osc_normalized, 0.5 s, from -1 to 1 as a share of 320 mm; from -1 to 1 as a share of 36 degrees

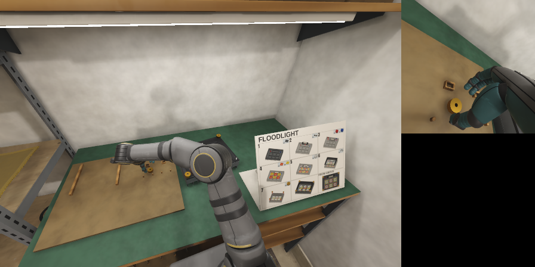R 552 215 52, 0 0 -100, 86 -51 0, 47, tips 12 9 104, 18 69 105, 3 69 105. Base. Camera 22 132 619, 75 -25 -62, -31 -95 0

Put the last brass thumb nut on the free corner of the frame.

[0.002, -0.004, 0.002, 0.000, 0.000, 0.000, -0.18, 0.000, 0.000, 0.000, 0.000, 0.000, 0.000, 0.000, 0.000, 0.000, 0.000, 0.000, 0.000]
